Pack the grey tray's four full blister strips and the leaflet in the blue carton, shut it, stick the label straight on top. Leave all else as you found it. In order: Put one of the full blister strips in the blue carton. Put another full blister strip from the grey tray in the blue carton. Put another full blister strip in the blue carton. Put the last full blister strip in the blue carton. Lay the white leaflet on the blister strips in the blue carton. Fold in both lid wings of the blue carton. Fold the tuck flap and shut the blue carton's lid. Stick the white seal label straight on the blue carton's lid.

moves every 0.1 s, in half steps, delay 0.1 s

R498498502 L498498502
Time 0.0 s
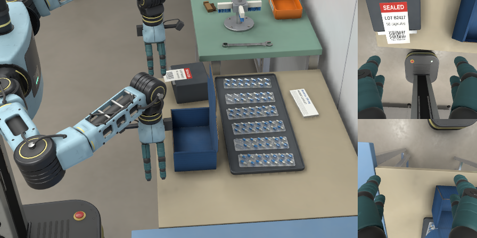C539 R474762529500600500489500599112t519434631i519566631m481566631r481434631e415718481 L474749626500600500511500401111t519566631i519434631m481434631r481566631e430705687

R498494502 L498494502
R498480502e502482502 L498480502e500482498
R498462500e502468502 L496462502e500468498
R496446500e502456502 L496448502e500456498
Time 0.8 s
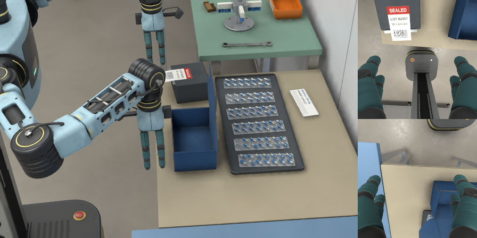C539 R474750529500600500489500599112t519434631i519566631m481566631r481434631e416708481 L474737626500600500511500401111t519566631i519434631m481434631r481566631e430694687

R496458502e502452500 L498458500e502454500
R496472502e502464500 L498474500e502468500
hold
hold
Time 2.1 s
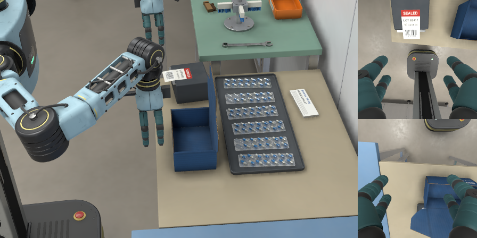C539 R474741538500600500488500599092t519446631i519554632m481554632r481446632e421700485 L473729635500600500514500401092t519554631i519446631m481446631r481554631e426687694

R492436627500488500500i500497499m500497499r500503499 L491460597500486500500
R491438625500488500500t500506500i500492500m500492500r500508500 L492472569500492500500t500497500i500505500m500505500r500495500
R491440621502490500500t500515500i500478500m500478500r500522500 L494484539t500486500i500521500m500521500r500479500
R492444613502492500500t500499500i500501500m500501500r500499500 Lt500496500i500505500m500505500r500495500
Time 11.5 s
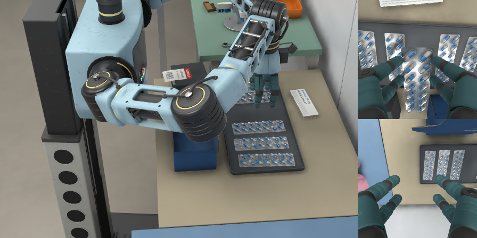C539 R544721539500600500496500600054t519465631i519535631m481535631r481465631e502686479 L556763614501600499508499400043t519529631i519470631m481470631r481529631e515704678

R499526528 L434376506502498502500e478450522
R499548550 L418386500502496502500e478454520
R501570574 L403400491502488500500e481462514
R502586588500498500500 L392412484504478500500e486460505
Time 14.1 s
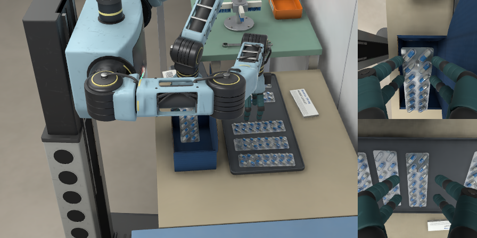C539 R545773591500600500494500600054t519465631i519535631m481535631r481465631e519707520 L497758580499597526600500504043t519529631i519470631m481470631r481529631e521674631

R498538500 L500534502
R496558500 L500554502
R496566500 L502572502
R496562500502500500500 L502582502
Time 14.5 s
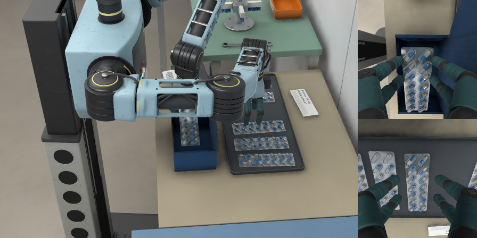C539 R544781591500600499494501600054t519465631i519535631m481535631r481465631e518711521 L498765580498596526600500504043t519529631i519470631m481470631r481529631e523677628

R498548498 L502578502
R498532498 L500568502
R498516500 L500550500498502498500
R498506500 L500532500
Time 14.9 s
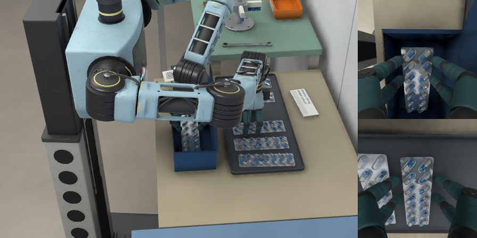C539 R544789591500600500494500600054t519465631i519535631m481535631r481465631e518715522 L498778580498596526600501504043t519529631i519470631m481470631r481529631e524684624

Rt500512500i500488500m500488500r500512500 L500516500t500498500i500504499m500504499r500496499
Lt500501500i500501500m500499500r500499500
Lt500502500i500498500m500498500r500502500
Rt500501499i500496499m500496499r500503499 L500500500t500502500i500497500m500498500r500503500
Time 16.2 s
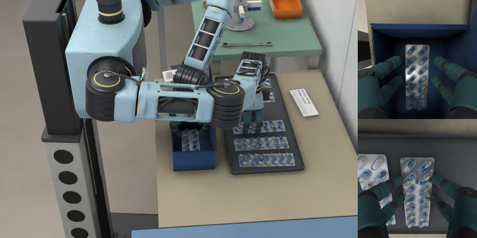C539 R544786591500600500494500600043t519470631i519530631m481529631r481470631e518713521 L499778580499597526600500504048t519532631i519468631m481468631r481532631e524682625

R504396461500494500500e502444458 L481400510e485444537
R505382447498486502500 L472386521
R502372438496476502500 L467378531
R496372434494466505500 L464378545
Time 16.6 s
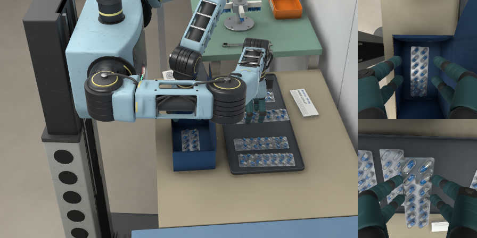C539 R545772586500600500491500600043t519470631i519530631m481529631r481470631e518705515 L496764582500597525600499504048t519532631i519468631m481467631r481532631e522675630

R490370433494458505500 L469380559
R482370433493450507500e483440451 L484388570
R472372434493444507500e480440454 L505398578
R456376438493440507500 L532418581502502502500
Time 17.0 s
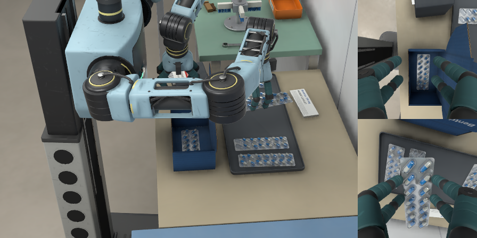C539 R544747573498600497465502594043t519470631i519530631m481529631r481470631e516693503 L491741592500597524600499503048t519532631i519468631m481467631r481532631e515665650

R440382441491438507500 L558440585502506502500
R425392445491436507500e466432459 L580466587500516504500
R409402450491434509500e456416462 L594490586500530504500
R392416460491432509500e451414464 L602514583496546504500
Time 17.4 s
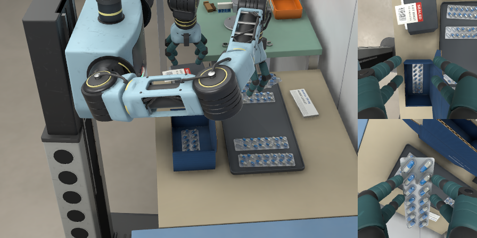C539 R534728563497600492433504575043t519470631i519530631m481529631r481470631e510682495 L502732606499597524600501498048t519532631i519468631m481467631r481532631e510671671

R376432467491432509500e451428470 L604532579495560507500
R365454476491434509500e462450477 L601546575493572507500
R362476485491438509500e477470488 L599558573493582507500
R369504496491442509500e494486503 L599566573491588507500
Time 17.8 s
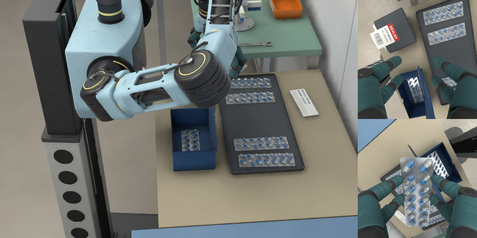C539 R514717557498599486410505543043t519470631i519530631m481529631r481470631e503672490 L519737620502598519593505463048t519532631i519468631m481467631r481532631e504684686

R384536507493446509500e508498517 L597572571491592507500
R411570518493450509500e525512532 L595576572491592507500
R442598527495456509500e538528545 L591580572491592507500
R473618533495464507500e547542552 L589582570491588507500
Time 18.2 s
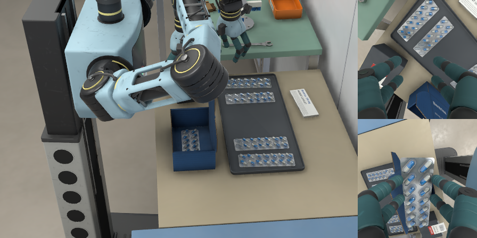C539 R495724558500598481401503513043t519470631i519530631m481529631r481470631e505672494 L536749632504599510561505421048t519532631i519468631m481467631r481532631e497694694

R497630534496472504500e547554554 L589586568491582507500
R511634531498482502500e541556550 L584588563491574507500
R519634528e538568541 L576586559492564505500
R518616520502496500500e529566531 L561576549494550503500
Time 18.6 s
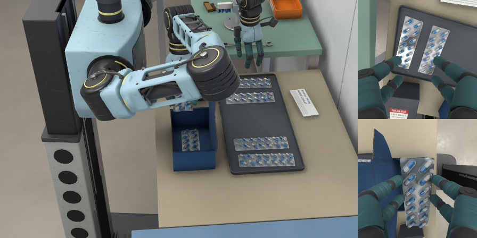C539 R495746564500598478400500497043t519470631i519530631m481529631r481470631e513682504 L551764643501600502518502402048t519532631i519468631m481467631r481532631e497699695

R513590515 L541558534496534500500
R507556507 L524536520498520500500
R502528502
L500506502
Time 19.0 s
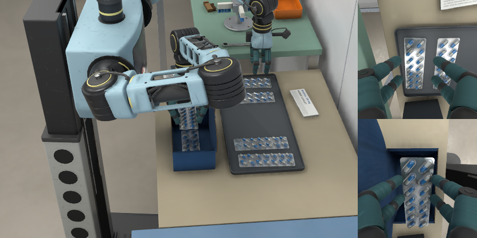C539 R498760567500598478400500496043t519470631i519530631m481529631r481470631e515688507 L558773648499600499499499400048t519532631i519468631m481467631r481532631e499701694

hold
L498500498
R498500500
hold
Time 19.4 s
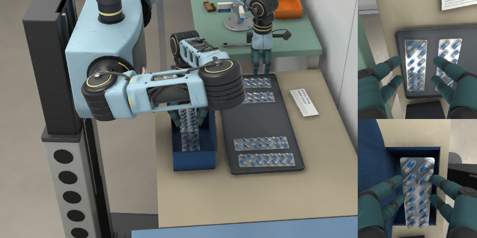C539 R498761567501598479400500496043t519470631i519530631m481529631r481470631e516689507 L558774649500600499498499400048t519532631i519468631m481467631r481532631e499701694

hold
L500498496
hold
hold
L498498498
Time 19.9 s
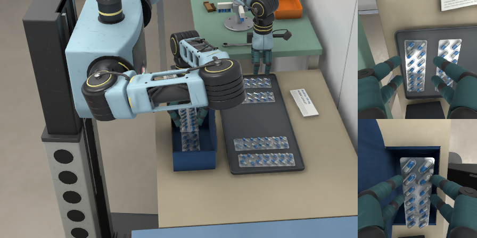C539 R498761567501598479400500496043t519470631i519530631m481529631r481470631e516689507 L559774648500600499498499400048t519532631i519468631m481467631r481532631e499701694

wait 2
R498508498 L498510498t500502500i500498500m500499500r500502500
R500520496 L498526498
R500540496 L498546498502502500500
R502556496 L498558498
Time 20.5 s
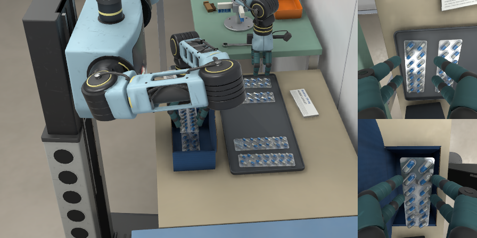C539 R498763567501598479400500496043t519470631i519530631m481529631r481470631e516691507 L559777648500600499498499400051t519534631i519466631m481467631r481534631e500702693

R502568498 L498560498
R504570498500502500500 L498552498
R502562498 L498536498
R500550496 L498522498500500498500
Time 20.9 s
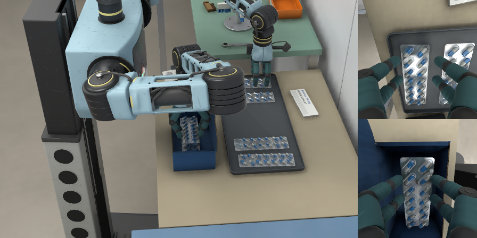C539 R499775567500598478400500497043t519470631i519530631m481529631r481470631e517697509 L559787648499600500497500400052t519534631i519466631m481467631r481534631e502705692

R500534496
R500520498t500503500i500495499m500496500r500505499
Rt500501500i500498500m500499500r500502500 L498500496
R498502500t500499500i500501500m500501500r500499500 L497498494
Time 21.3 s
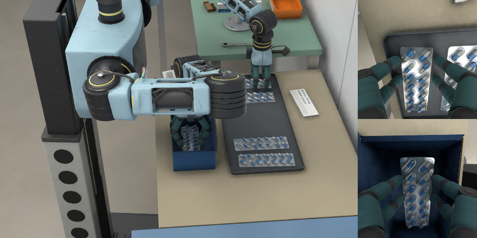C539 R499780566500598478400500497043t519470631i519530631m481529631r481470631e518699510 L559789648500600500497500400052t519534631i519466631m481467631r481534631e502706692

R498500498t500497500i500503500m500502500r500497500 L497498490
Rm500502500 L497496488
R498492498 L497492492
R496482498 L498490498
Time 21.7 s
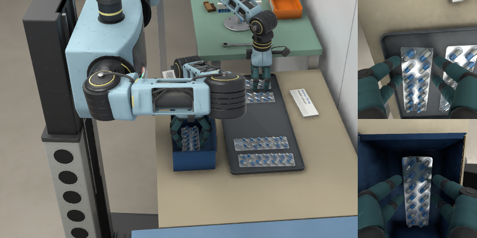C539 R499781567500598479400500497048t519468631i519532631m481531631r481468631e518699510 L558788647500600500497500400052t519534631i519466631m481467631r481534631e502705691

R494458499m500501500e497472492 L498494502
R490434497t500498500i500502500m500503500r500498500 L498500504
R483406492 L498506504
R479386486t500498500i500502500r500498500 L498508502
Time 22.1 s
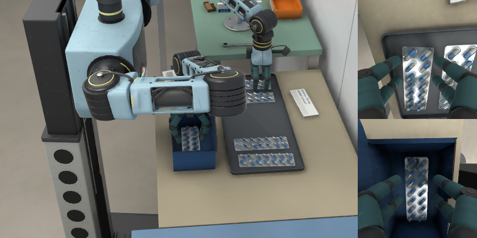C539 R498775567501598479400500497050t519467631i519533631m481532631r481467631e517696509 L559788647500600500497500400052t519534631i519466631m481467631r481534631e502705692

R474374476500502500500 L498506500
R473370466500508500500m500501500e471438450
R480370456502518500500e460440437
R489374445502528498500e451446422 Lt500494500i500506500m500505500r500494500
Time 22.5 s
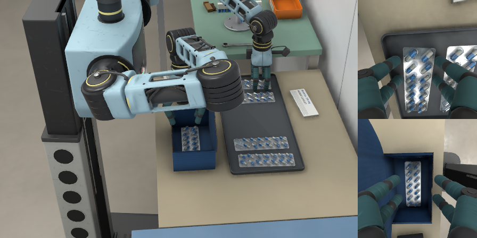C539 R494752562501598480400501500053t519465631i519534631m481534631r481465631e512683500 L559789648500600500497500400052t519534631i519466631m481466631r481534631e502705692

R506384431502538498500e441460407 Lt500499500i500502500m500502500r500498500e504496498
R525400419504546498500 Lt500496500i500508500m500507500r500492500
R550424411504554496500 Lt500495499i500510499m500510499r500490499
R572452407506560495500
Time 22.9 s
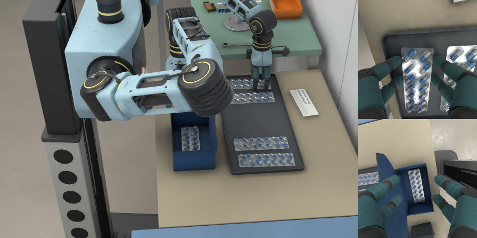C539 R496733551499598483402502522053t519465631i519535631m481535631r481465631e501678482 L559789648500600500497500400046t519531631i519469631m481469631r481531631e502705691

R590482411505566493500 Lt500494500r500491499
R603510418505570493500e452532438 Lt500495500m500508499
R611536436503572494500 Li500508499
R610556454505572493500 L498502500
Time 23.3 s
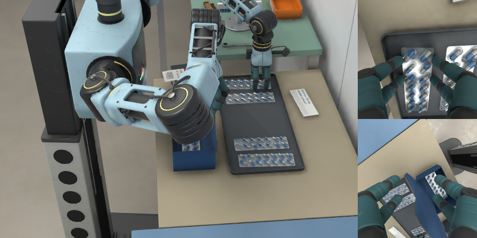C539 R512730537495599488418503557053t519465631i519535631m481535631r481465631e493684470 L558789648500600500497500400043t519529631i519470631m481470631r481529631e502705691

R607574480505572491500 L498496500
R599588503505572489500 L498486500
R587598528505570489500 L496464498
R577602547505566489500e552528545 L489438493
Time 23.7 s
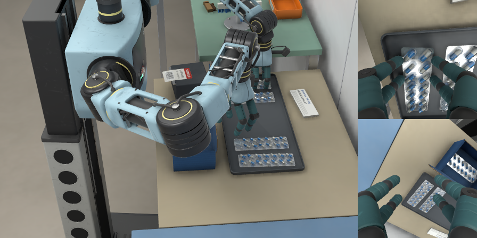C539 R528740534495600493444503583053t519465631i519535631m481535631r481465631e495688470 L559788648500600500497500400043t519529631i519471631m481470631r481529631e502705692

R564604562505562491500 L476414482
R555604569505558491500 L463398471
R545602572505550491500 L450390460500496500500
R536596569505542491500 L439388453500490500500
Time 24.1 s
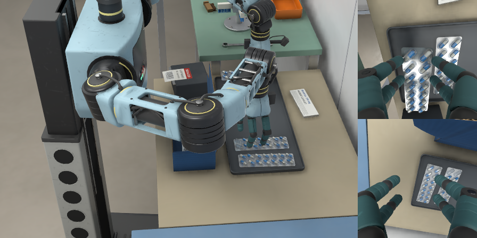C539 R541760545497600497483502598053t519465631i519535631m481535631r481465631e507696482 L555773645501600500497500400043t519530631i519471631m481470631r481529631e498700695

R525578554505530493500 L431392446502480500500
R515556537504520496500 L424394441502472500500
R506530520 L420400437502462500500
L418402433502456500500e511456485
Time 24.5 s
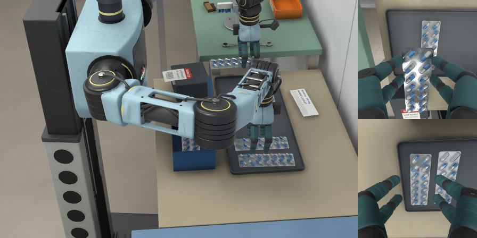C539 R546772554499600499500501600053t519465631i519535631m481535631r481465631e511701489 L544755636502600501509500400042t519530631i519471631m481470631r481529631e496696696

R498504502502502498500 L415408431502450500500
L411412430502446500500
L409420426502442500500
L405426424502440500500
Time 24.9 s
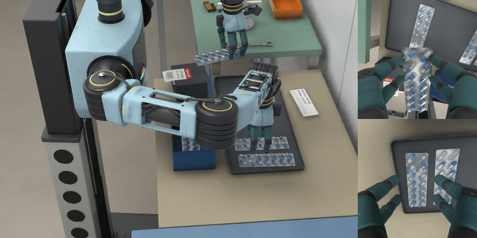C539 R546773555500600500501500600053t519465631i519535631m481535631r481465631e511701489 L530739624503600503538501407042t519530631i519471631m481470631r481529631e498687692

L400436421502438500500
L398446419502436500500
L396460415502436500500e533420421
L395476411502436500500e530416407
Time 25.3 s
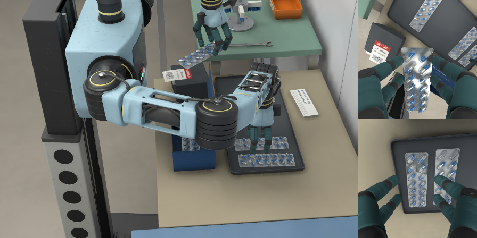C539 R546773555500600500501500600053t519465631i519535631m481535631r481465631e511701489 L515729612504600505565501424042t519530631i519471631m481470631r481529631e503679685

L399500409502436500500e526418393
L407524410502438500500
L426556416502440500500
L447582425502444500500
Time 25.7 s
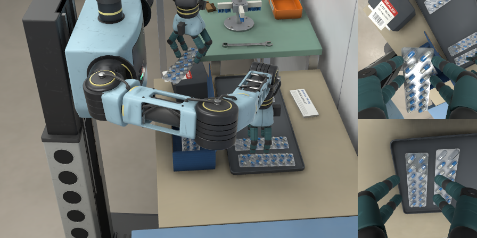C539 R546773555500600500501500600053t519465631i519535631m481535631r481465631e511701489 L497729595503600509590501457042t519530631i519471631m481470631r481529631e509662662

L472606438500446500500
L491620449500450498500
L507624463500456498500
L514618473500464498500
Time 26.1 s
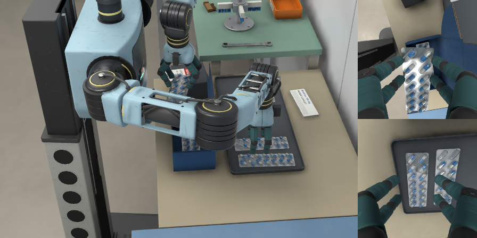C539 R546773555500600500501500600053t519465631i519535631m481535631r481465631e511701489 L493747585501599511599501487042t519530631i519471631m481470631r481529631e514662643

L514594483498474498500
L511568491498482498500
R498498500 L506538497
hold
